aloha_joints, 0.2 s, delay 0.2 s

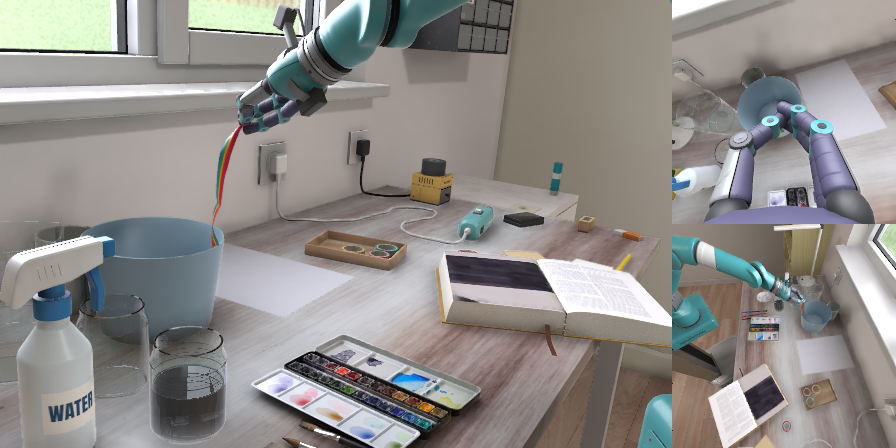R joints 40 37 78 15 14 75, 556 -404 1031, 66 -48 -59, -66 -74 -13, 0, tips 0 -2 121, 10 0 124, -10 2 125. Torso joints 516. Camera 441 393 1132, 0 -96 -27, -100 -2 7
[0.706, 0.647, 1.358, 0.260, 0.237, 1.313, 0.00, 0.000, -0.002, 0.121, 0.010, 0.000, 0.124, -0.010, 0.002, 0.125, 0.516]

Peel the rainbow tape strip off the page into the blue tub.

[0.789, 0.547, 1.505, 0.548, 0.261, 1.042, 0.00, 0.000, 0.008, 0.116, 0.010, -0.010, 0.119, -0.010, -0.009, 0.119, 0.516]
